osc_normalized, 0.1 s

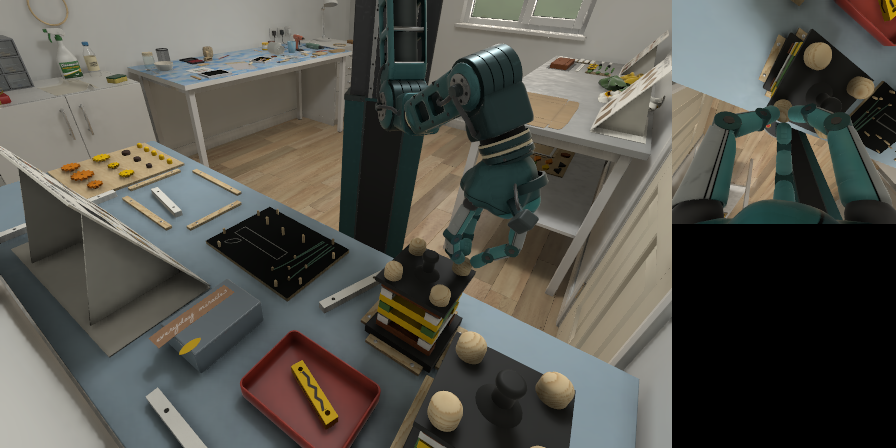R 467 188 168, 4 -12 -99, -43 -90 9, 13, tips 0 -15 152, 12 7 152, -13 7 152. Base. Camera 899 75 501, -80 -17 -58, -23 97 3

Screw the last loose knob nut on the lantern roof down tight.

[0.001, 0.002, -0.002, -0.018, 0.030, 0.321, 0.75, 0.000, 0.007, 0.004, -0.004, 0.001, 0.006, 0.013, -0.012, -0.003, 0.000, 0.000, 0.000]
